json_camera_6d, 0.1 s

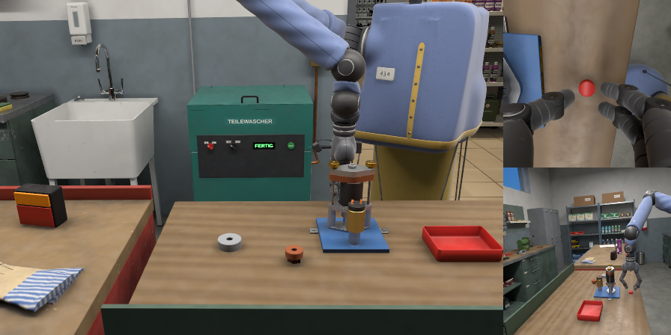R 257 73 1312, 2 94 34, 3 -34 94, 33, tips 0 -28 176, 15 27 178, -15 27 178. Base. Camera 578, -2 -94 -34
{"arm": {"position": [0.257, 0.073, 1.312], "rotation": [-0.999, 0.009, 0.034, 0.029, -0.343, 0.939], "gripper": 0.033, "thumb": [0.000, -0.028, 0.176], "index": [0.015, 0.027, 0.178], "middle": [-0.015, 0.027, 0.178]}, "base": [0.000, 0.000, 0.000]}

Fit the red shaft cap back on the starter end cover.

{"arm": {"position": [0.257, 0.081, 1.314], "rotation": [-0.999, 0.007, 0.037, 0.033, -0.342, 0.939], "gripper": 0.033, "thumb": [0.000, -0.028, 0.176], "index": [0.015, 0.027, 0.178], "middle": [-0.015, 0.027, 0.178]}, "base": [0.000, 0.000, 0.000]}
